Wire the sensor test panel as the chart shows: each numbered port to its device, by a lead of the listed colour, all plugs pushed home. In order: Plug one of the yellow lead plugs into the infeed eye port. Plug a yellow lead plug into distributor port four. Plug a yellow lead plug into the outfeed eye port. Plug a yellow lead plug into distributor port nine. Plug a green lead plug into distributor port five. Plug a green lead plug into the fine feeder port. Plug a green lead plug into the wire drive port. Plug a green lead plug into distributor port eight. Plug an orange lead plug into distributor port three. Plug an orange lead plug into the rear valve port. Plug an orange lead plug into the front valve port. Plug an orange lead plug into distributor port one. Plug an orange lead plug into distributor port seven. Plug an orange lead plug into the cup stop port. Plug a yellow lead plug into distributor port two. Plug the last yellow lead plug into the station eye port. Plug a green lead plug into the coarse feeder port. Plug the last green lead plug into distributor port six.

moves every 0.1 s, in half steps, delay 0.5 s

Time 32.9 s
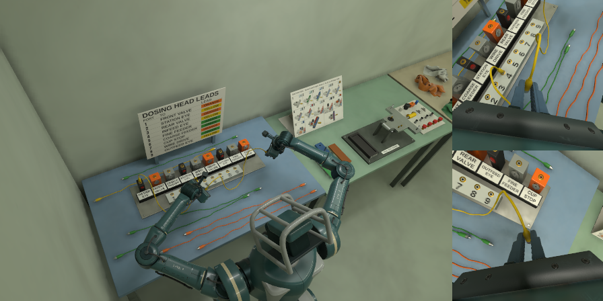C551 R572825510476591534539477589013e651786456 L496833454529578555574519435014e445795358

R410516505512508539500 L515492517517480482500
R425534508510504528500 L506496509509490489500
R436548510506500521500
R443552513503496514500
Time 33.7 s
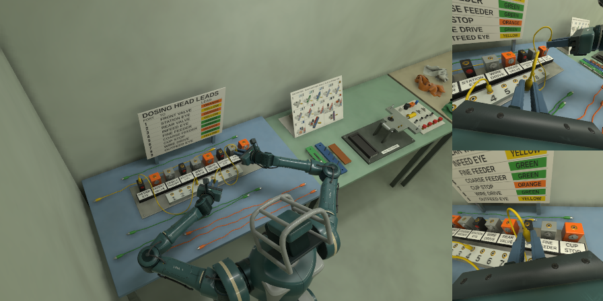C551 R531827511436549559566496575013e641797462 L506829465521542588597500477014e445810360

R494504501502500501500
hold
hold
hold
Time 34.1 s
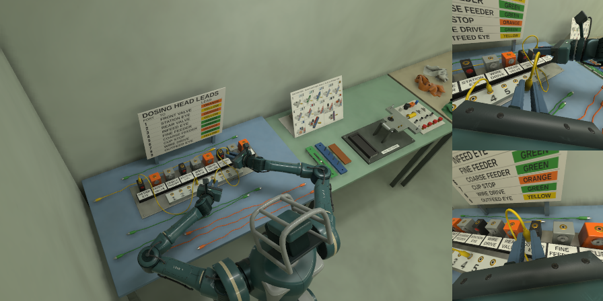C551 R522835513431544558565500576013e633805464 L506829465521542588597500477014e445810360

hold
hold
hold
hold
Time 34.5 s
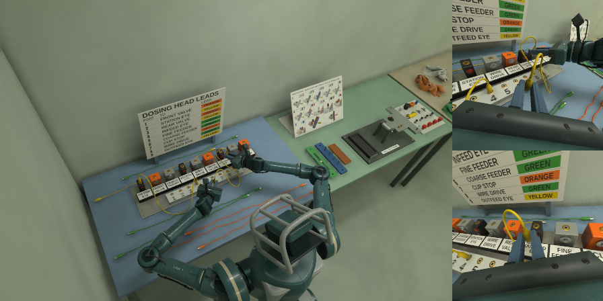C551 R521836514431542558565500576013e632807464 L506829465521542588597500477014e445810360

hold
R495502511
R487502523e484492502
R478504536e465490505
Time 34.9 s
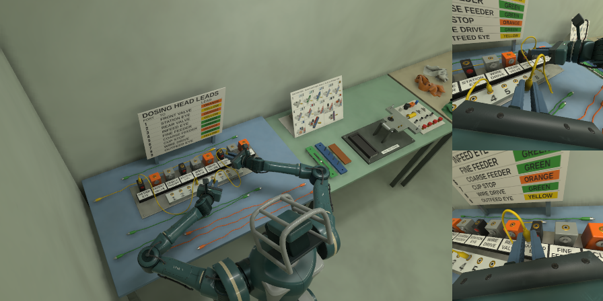C551 R521836514431542558565500576013e632807464 L506829465521542588597500477014e445810360

R473504547e458490505
R473506552
R474502545500500500495
R484506528
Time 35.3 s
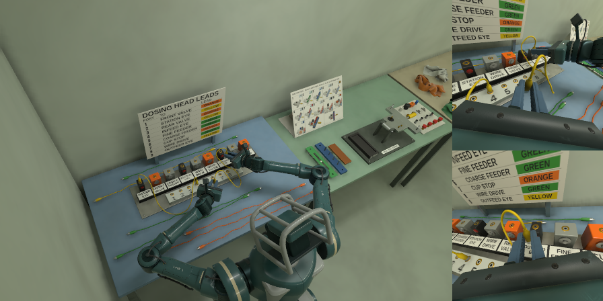C551 R520837515431542559565500576013e631807464 L506829465521542588597500477014e445810360

R493510514
R499512504
R500512500
R500516500
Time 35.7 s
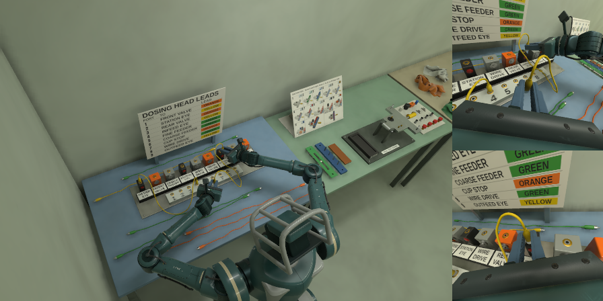C551 R514838525431543558565500576013e623805465 L506829465521542588597500477014e445810360

R500520500
R502526501
R502530501
R502532501
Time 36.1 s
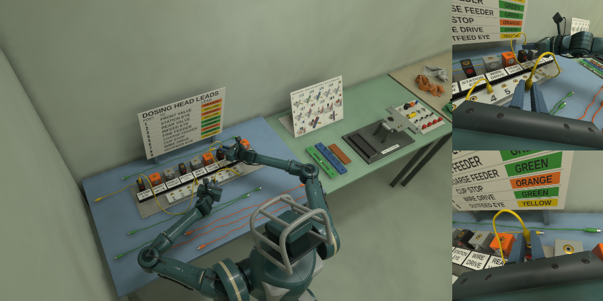C551 R513840528431543558565500576013e619805465 L506829465521542588597500477014e445810360

R502532501
R502526501
hold
hold
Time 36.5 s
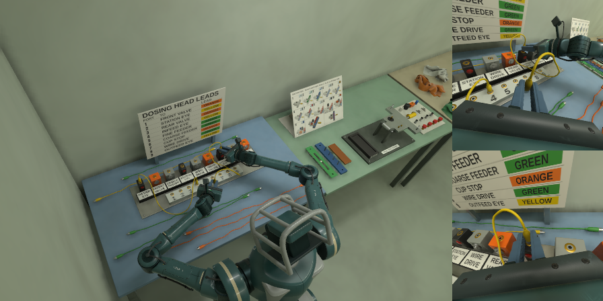C551 R513841528430541559564500577013e619808465 L506829465521542588597500477014e445810360

R502518501
R502512501
R502504501
R502498501
R502496501
hold
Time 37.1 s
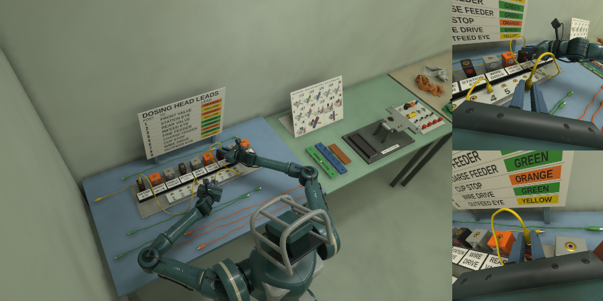C551 R513842528430541559564500577013e619809465 L506829465521542588597500477014e445810360

hold
R503496499502502501515
R503498499502502501507
R501502498500500500500
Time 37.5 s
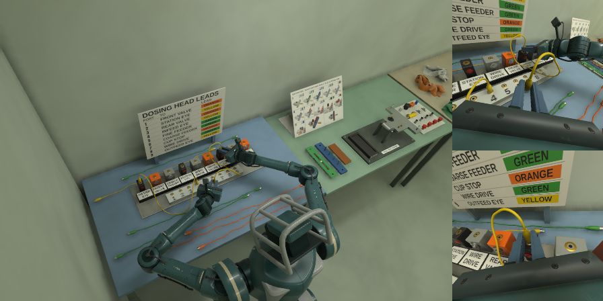C551 R513842528431542558564500577013e619808465 L506829465521542588597500477014e445810360

hold
hold
hold
R500502500
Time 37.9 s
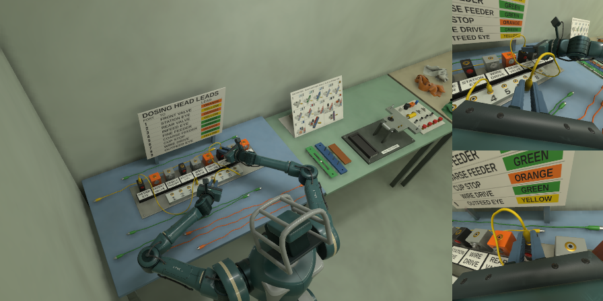C551 R513842528431542559565500576016e619808465 L506829465521542588597500477014e445810360

R501500498
R506496494
R516490487
R530480477
R542466470 L502500501
R550450468 L508502506
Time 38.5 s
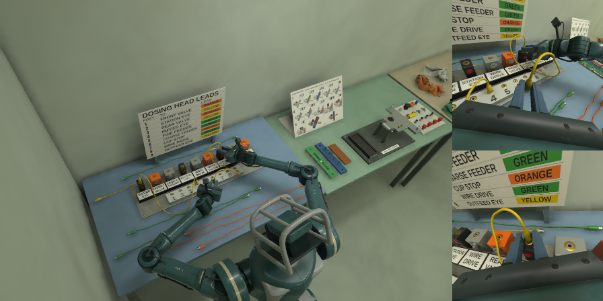C551 R513842528431542559565500576020e619808465 L506829465521542588597500477014e445810360

R557438473 L518504512
R565438486e564458487 L540508527
R570444499e564458483 L563512542
R580460517e568470478 L581516552
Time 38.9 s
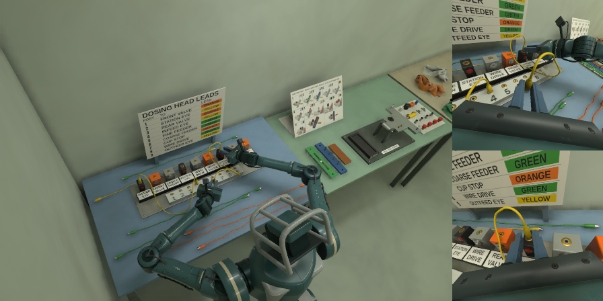C551 R516840525431542559565500576020e624808465 L506829465521542588597500477014e445810360

R588474530e567482475 L588516556
R588484535e560488475 L588516559
R580488535e549492477 L586520558
R560490528e537494481 L574530552
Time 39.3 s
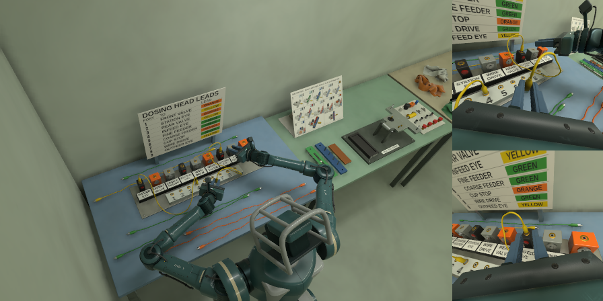C551 R528828520431542559565500576020e638801463 L510830468521542588597500477014e448812365

R541494518 L558540546
R519498508 L538548537500500500500
R505500503 L523554527
L509542518
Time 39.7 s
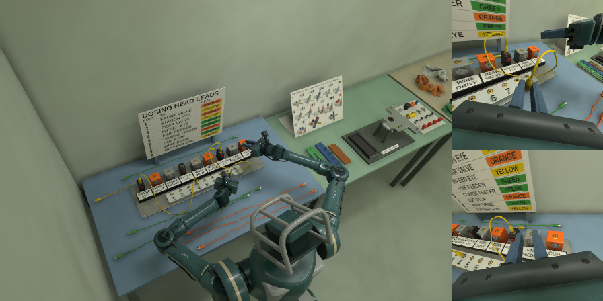C551 R546822525431542559565500576020e651797458 L529833480521542588597500477014e459816383

L503528509e509510504
L501514503
hold
R500500500 L500502500
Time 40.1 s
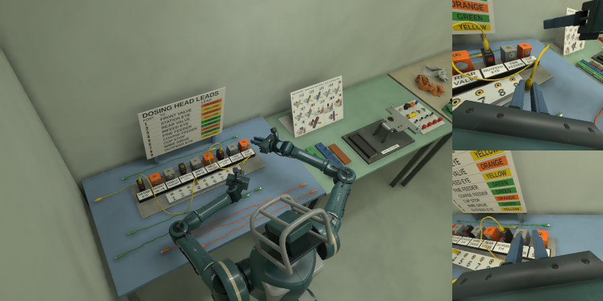C551 R556820529431542559565500576020e657796455 L542842490521542588597500477014e472821394

hold
L500500500
hold
hold
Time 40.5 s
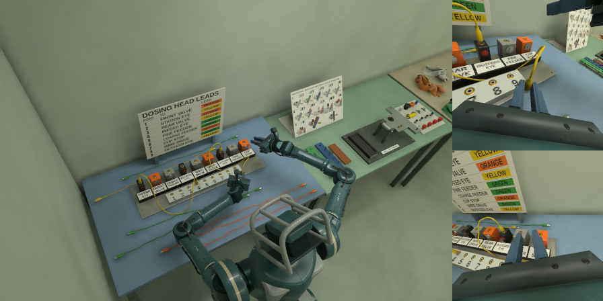C551 R556820529431542559565500576020e657796455 L543848493521542588597500477014e475824394

hold
L495500511
L486500524
L479502539
L474502550
L470502552
L474502545500498500494
L483506529
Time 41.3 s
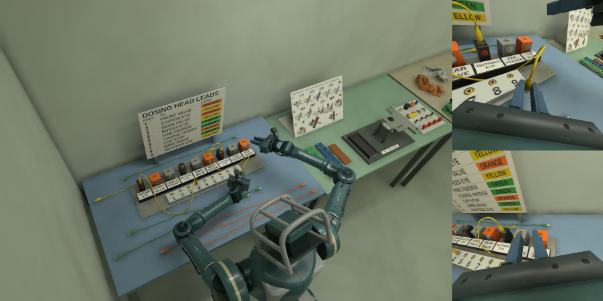C551 R556820529431542559565500576020e657796455 L543848493521542588597500476014e475825395

L492510516
L497512505e502498501
L499514502
L498516499
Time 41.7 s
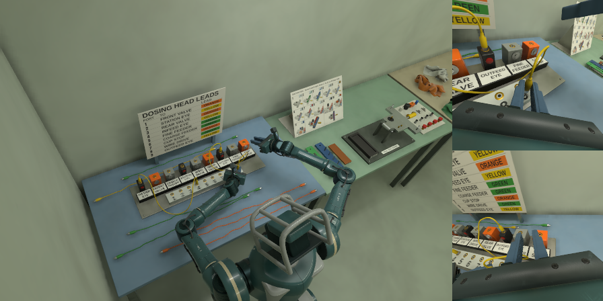C551 R556820529431542559565500576020e657796455 L538849503521542588597500476014e477822397

L500520500
L502526501
L502528501
L501530503
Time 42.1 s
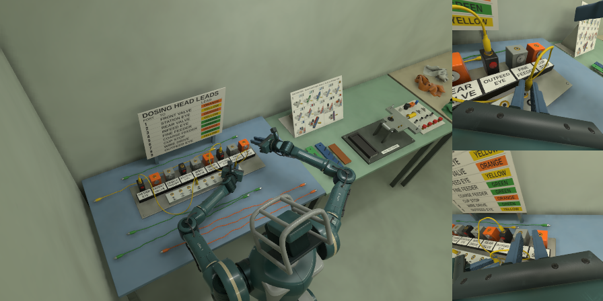C551 R556820529431542559565500576020e657796455 L535851507521542588597500477013e479822398

L501528503
L499526502496500499500
hold
hold
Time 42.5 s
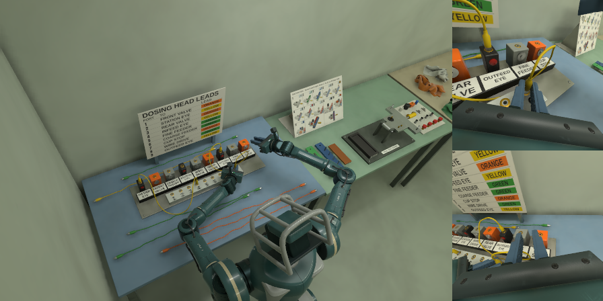C551 R556820529431542559565500576020e657796455 L535853507521541589597500477013e480824398

L501518503
L501510503
L501502503
L502496501
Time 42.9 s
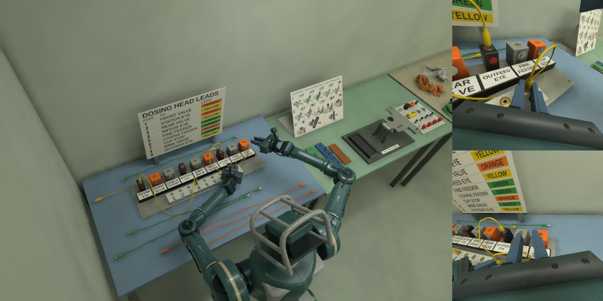C551 R556820529431542559565500576020e657796455 L535854507521540589597500477013e480825398

hold
L502494501
hold
hold
L500496500503500499514
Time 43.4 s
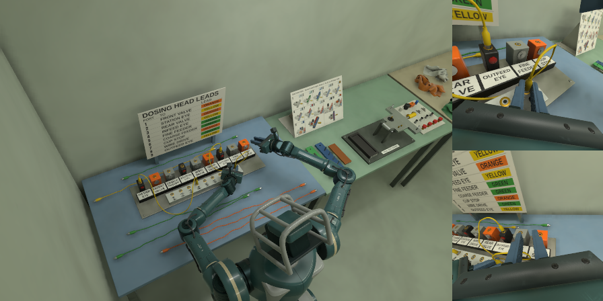C551 R556820529431542559565500576020e657796455 L535854507521542588597500477013e480824398

L500498500503500499507
L500504500500500500500
L499506502
hold
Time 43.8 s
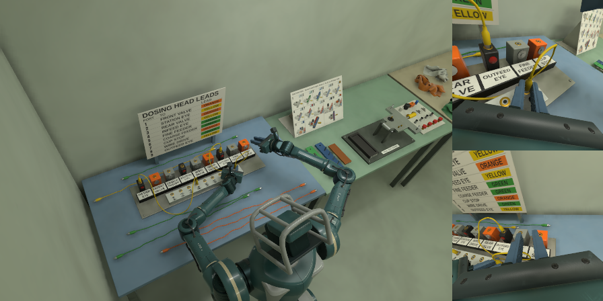C551 R556820529431542559565500576020e657796455 L535854507520543588597500477013e480823398

hold
hold
R501500498500500500503 L499500497
R502504494497496493500 L498496489
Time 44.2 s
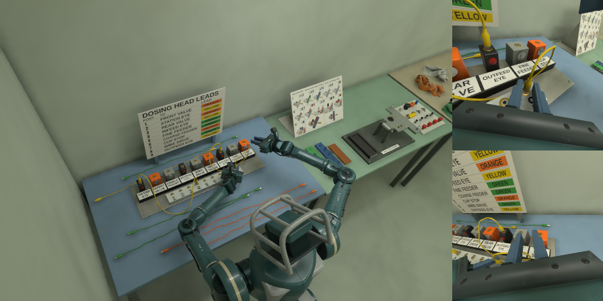C551 R556820529431542559565500576020e657796455 L535853507521542588597500477020e480824398

R503508485497490483496 L494490477
R505514474497484469500 L489476459
R508518462493478457500 L483464446e453480473
R508522455491472448500 L476446438
R509524451491470446500 L470436437497500501500
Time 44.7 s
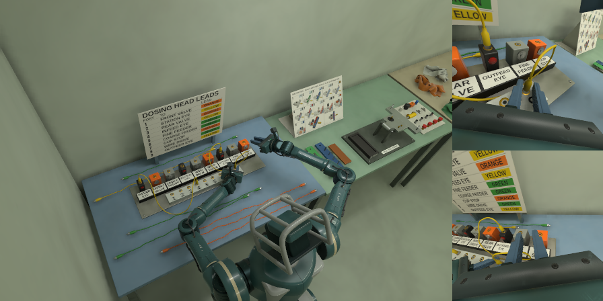C551 R556820529431542559565500576022e657796455 L535854507521542588597500477020e480824398

R509526451492470444500 L458440436492500504500
R511526452492470444500 L445454439486500507503
R511526452490470443500 L427476439478500512500e447432450
R510526453490472443500e445464511 L416496439472500517495
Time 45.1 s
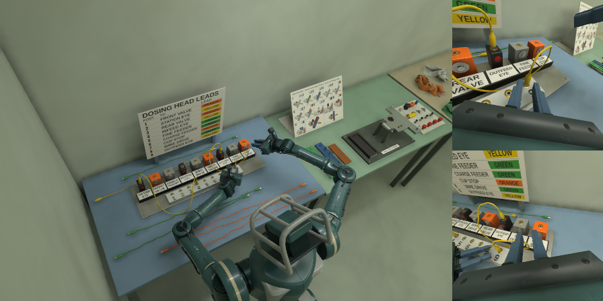C551 R557823524436558550555490583018e656793455 L533849499521542588597500477020e473822394

R510526453492472444500 L410504440469498518500
R511524452492470444500 L409506439466498518500
R511526452492470444500 L409508439466498518500
R511526452492472444500 L409506439466498518500
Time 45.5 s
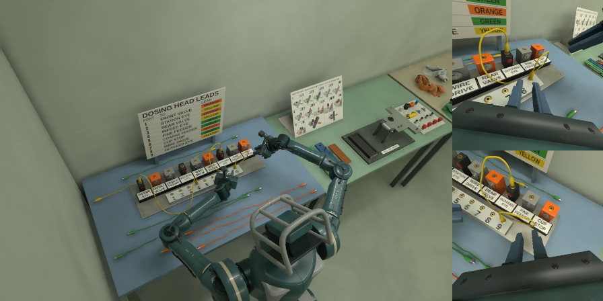C551 R559829513455583533528478593018e649788457 L524837486519547586597501478023e461813385

R511530452492474447500 L409508439466500518500
R511534447492476454500 L406508439466500518500
R512544443493480464500 L407508441466502518500
R513550441496486473500 L409506442468506519500e488478463
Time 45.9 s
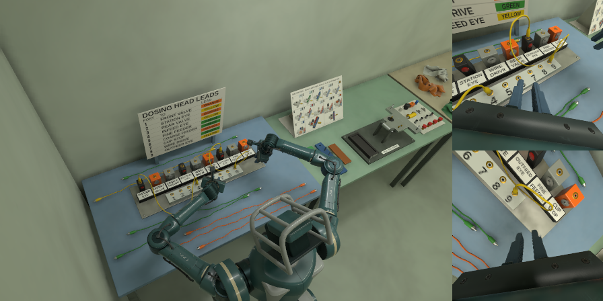C551 R561834503487597521498479598018e637781460 L506837473511566574597509478018e452801374

R513554444497490479500 L407506441468514519500
R510550449497492483500 L409506439466522518500
R506538463498494489500e484504502 L410508440467526517500
R506524477497496493500 L409508442467528517500
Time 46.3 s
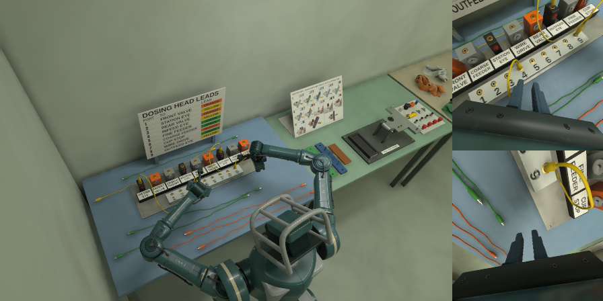C551 R564840493522596516472490596018e624779461 L486838460501583556596516475018e447796364

R502514489 L407506441466530518500
L407506441466530518500
L407508441466530518500
R500500500 L409508439466530518500
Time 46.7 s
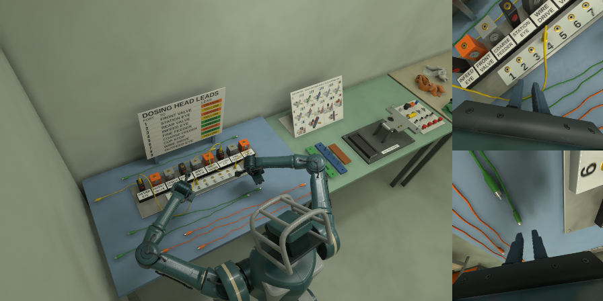C551 R566851481536592516462498593018e619782462 L466839447493593535590521461018e445793357

L410510440467530517500
L411514443467528517500e499496487
L419524448473526515500e498496484
L424532452477526516500e496506485
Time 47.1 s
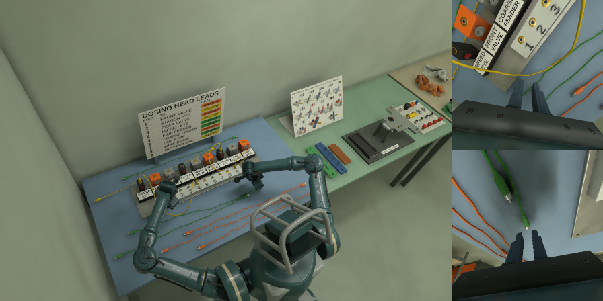C551 R567855477539591516461500592018e618782462 L447841434487598514577519438018e444792352

L432540454481524514500
L442544461484522513500
L457538471489516509500
L473526482493512507500
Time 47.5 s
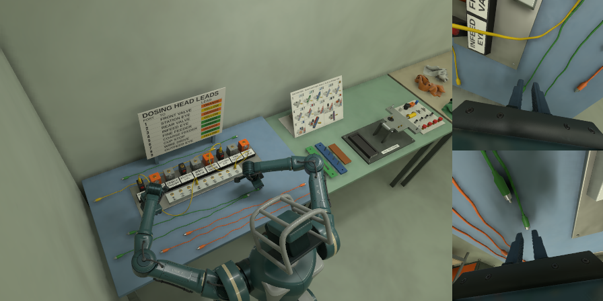C551 R567855477539591516461500592018e618782462 L427843422476597494559509420018e443792350

L487514491
L496508499
hold
L500500500
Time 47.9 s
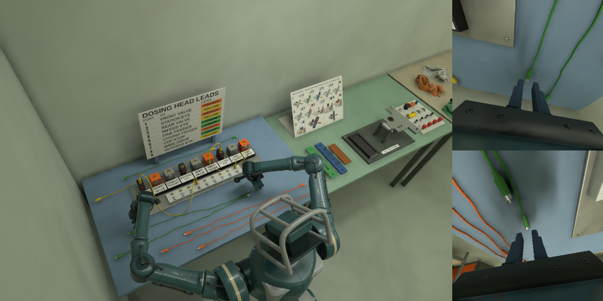C551 R567855477538591516461500592018e618782462 L412851412464592485543502410018e442794346

hold
hold
hold
R497510501501500498500 L500510500
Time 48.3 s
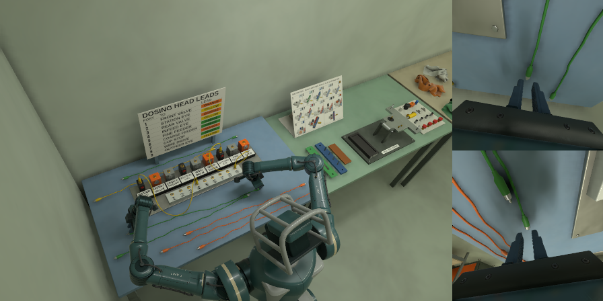C551 R567855477538591516461500592018e618782462 L409855409461591484538500408018e442796344

R496520499503498499500 L498522499500498500500
R496532499 L498534499
R498536499 L500538500500498500500
R500534500 L500534500
R500524500500500500500 L500526500
R500516500 L500516500
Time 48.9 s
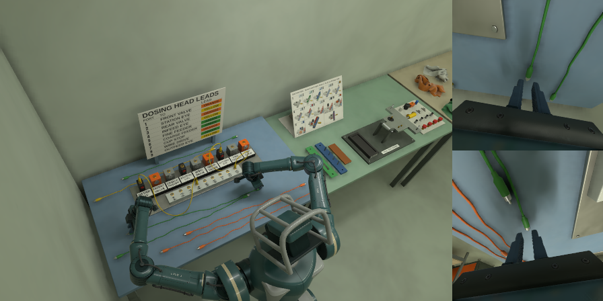C551 R567856477539591517461500592018e617783462 L409856409461591484538500408018e442796344

R500510500 L500510500
hold
hold
hold
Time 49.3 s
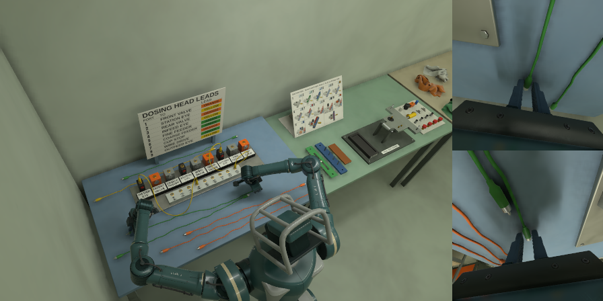C551 R566863477539591517460499592018e616786463 L409864409461591483540500408018e442799345

R500506500500500500493 L500506500499500497493
hold
R499504502 L499504502
hold
L499502502
R498502503500500500497 L499502502502500501497
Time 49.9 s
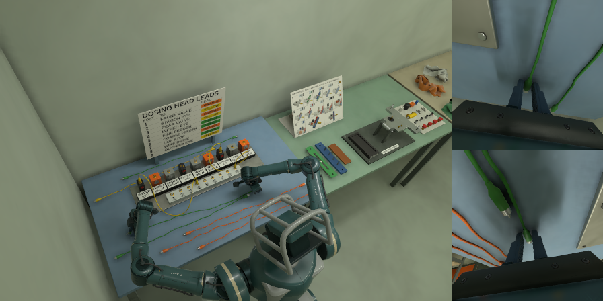C551 R566864477539591517460499592018e615787463 L409864409461590483540500408018e442799346

hold
L499500502500500500500
R499492502 L500492500
R497478501 L502478501
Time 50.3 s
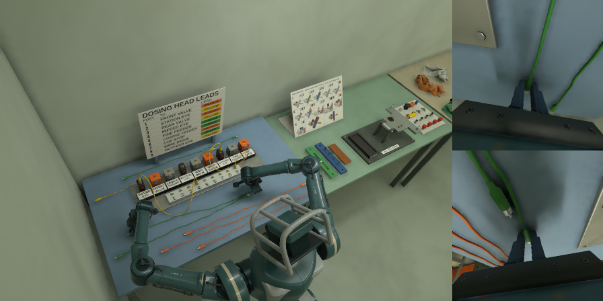C551 R566864477539590517460500592014e615787463 L409864409462591483540499408013e442799346

R489454495 L509454504
R481438489 L519438508
R476440489 L525440509
R479456491 L522454510
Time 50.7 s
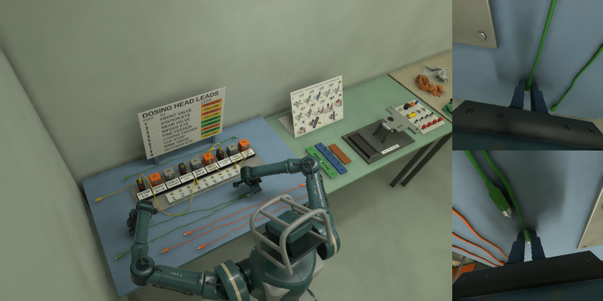C551 R566864477539590517460500592013e615787463 L409864409461591483540500408013e442799346

R487476494 L513476506
R497492498
L500500500
R500500500
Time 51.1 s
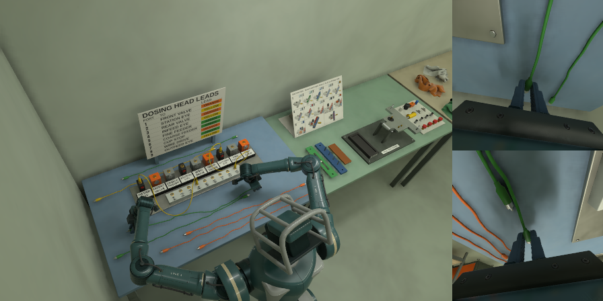C551 R564855476539590517460500592013e615783462 L411856410461591483540500408013e442796345

hold
R499498502501500503500 L502500501
R496488507501502510500 L513494509506496494500
R494472513499506519500 L529486517514492490500
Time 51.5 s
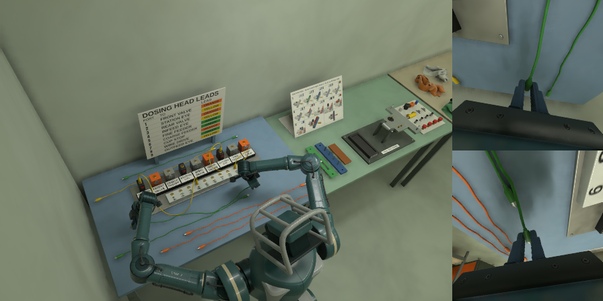C551 R561849475539590517460500592013e613780461 L414850411461591483540500408013e442794346

R490450522498512535500 L551476532524486482500e501488491
R485432533498518549500 L570468542534480475500
R482424541497522558500e580488491 L582460550540476469500
R479424542498522561500 L585462552543474468500
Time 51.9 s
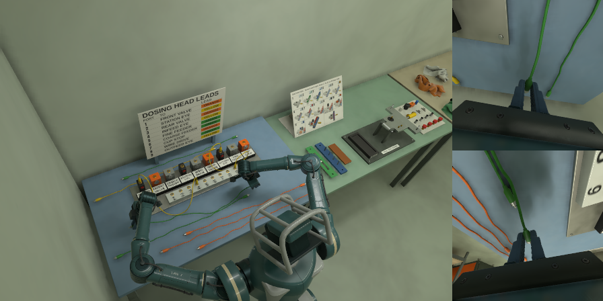C551 R561849475538591517460499592013e613780461 L414850411462591483540500408013e442794346

R477438545498522564500 L589466554543472468500
R479458546497522563500 L589472554541474467500
R477474549498524564500 L592480557541474467500
R477482549499524562500 L592488557540476469500
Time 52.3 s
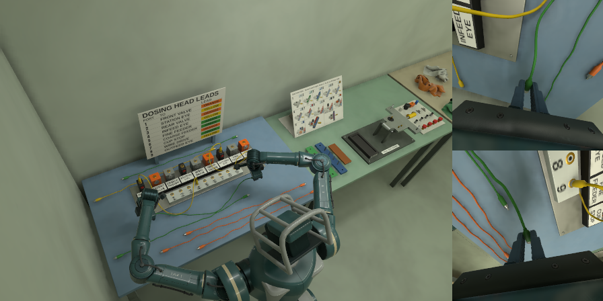C551 R558837481512598514471490595013e624778460 L426844419477597499551511415013e442793345

R478486548498522561500 L592494557540476469500
R478488548498522561500 L592494557540476469500e499510494
R477492549499520559500e541542489 L594494558542474470500
R477496549499520555500 L591494558542474470500
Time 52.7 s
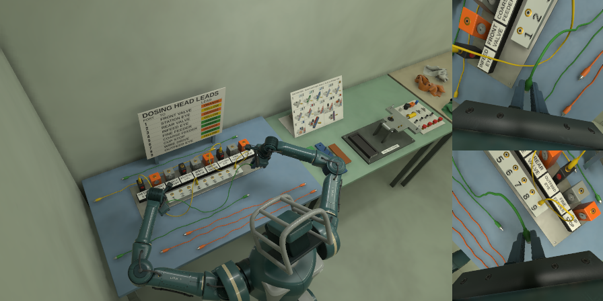C551 R553826491469594513494484599013e640781459 L445837431497596527571521433013e442793342

R476510551499516545500 L591496558540476469500
R474528550499510533500 L589498557539478471500
R472540553500508522500 L586506555537480474500
R473546554500506514500 L578516552532482478500
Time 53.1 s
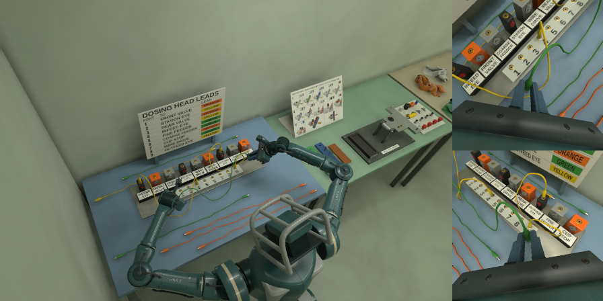C551 R548823501434572520517489598013e651790457 L464836443509584554586520454013e441796340

R475544548499504512500 L563528549524486482500
R479540542501504510500 L550540548517488485500
R486528529 L537544542514490490500
R491518518501502503500 L533542537513494492500
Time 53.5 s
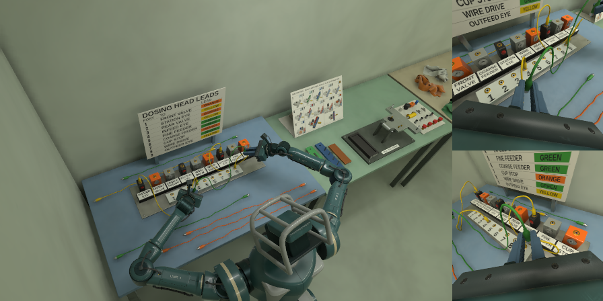C551 R543826512418550527530497595013e654799457 L484835455513562577596511475013e441800345

R496508509 L523532527508496496500
L515520517504498498500
L507508507
L501504503
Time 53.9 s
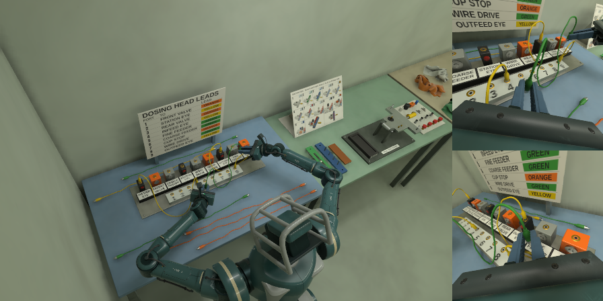C551 R538835521415543530533499594013e646807460 L497842466511547587599502486013e444812356

hold
hold
hold
hold
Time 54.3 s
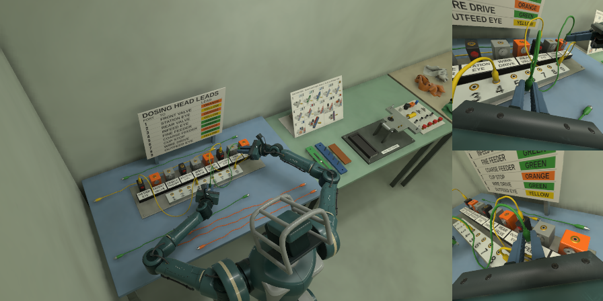C551 R537836523415543530533500594013e644809461 L501848471510542590599500489013e448821362

hold
R493502514 L494500513e502492508
R483502529 L486502529e504490515
R473506547 L476506547e509494523
R469506557501500503500 L471506555501500498500e509492526
R472510549 L471506550
R480508537502500501495 L478506536500500500495
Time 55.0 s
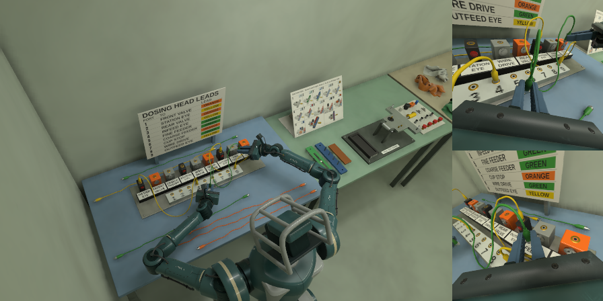C551 R537836523415543530533500594013e644809461 L501848471510542590599500489013e448822363

R488508521 L489508519
R496512507500500500500 L496512507
R500516500 L500518500
R502518501 L500520500
